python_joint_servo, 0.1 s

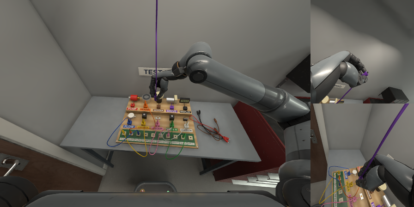R joints 55 60 -40 130 85 -67 37, 463 -3 318, -24 24 -94, 70 72 0, 9, tips 17 33 124, 24 58 125, 6 60 124, -13 40 67. L joints 119 70 -51 99 101 -61 109, 479 -12 829, 10 -93 -35, -99 -11 0, 7, tips 16 -34 124, 25 -58 124, 6 -57 124, -14 -43 56. Torso joints 749. Base. Head 0 49. Camera 128 0 642, 66 0 -75, 0 -100 0
right.servo_j([0.952, 1.046, -0.691, 2.271, 1.478, -1.161, 0.653])
right.gripper.move(0.009)
right.move_thumb(0.017, 0.033, 0.124)
right.move_index(0.024, 0.058, 0.125)
right.move_middle(0.006, 0.060, 0.124)
right.move_ring(-0.013, 0.040, 0.067)
left.servo_j([2.084, 1.220, -0.888, 1.730, 1.766, -1.072, 1.909])
left.gripper.move(0.007)
left.move_thumb(0.016, -0.034, 0.124)
left.move_index(0.025, -0.058, 0.124)
left.move_middle(0.006, -0.057, 0.124)
left.move_ring(-0.014, -0.043, 0.056)
torso.move(0.749)
base.move(0.000, 0.000, 0.000)
head.move(0.000, 0.849)

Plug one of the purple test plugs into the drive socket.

right.gripper.move(0.008)
right.move_thumb(0.017, 0.032, 0.124)
right.move_index(0.025, 0.058, 0.125)
right.move_middle(0.006, 0.055, 0.124)
left.gripper.move(0.000)
left.move_thumb(0.017, -0.049, 0.119)
left.move_index(0.025, -0.053, 0.122)
left.move_middle(0.006, -0.048, 0.120)
left.move_ring(-0.013, -0.043, 0.056)
